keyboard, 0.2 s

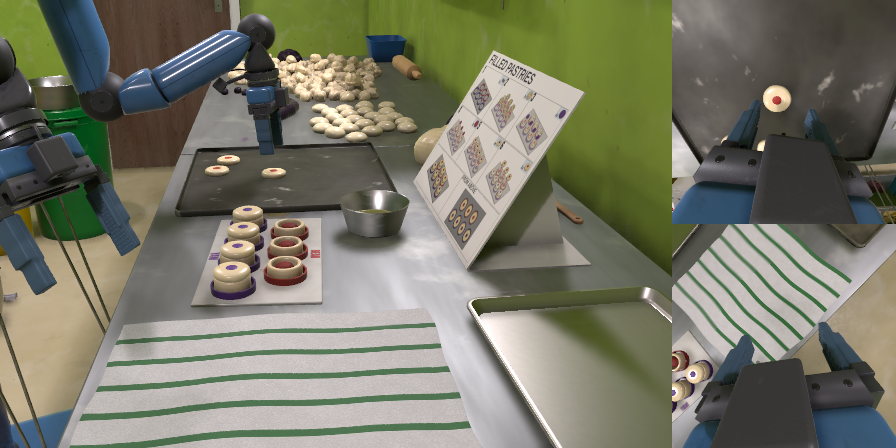R -253 285 635, 48 82 -30, -53 0 -85, 94. L -139 379 1412, 9 100 -2, -17 -1 -98, 64. Base. Camera 456, -1 37 93, 100 1 0

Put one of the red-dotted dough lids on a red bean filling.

L> f7 w8 j1
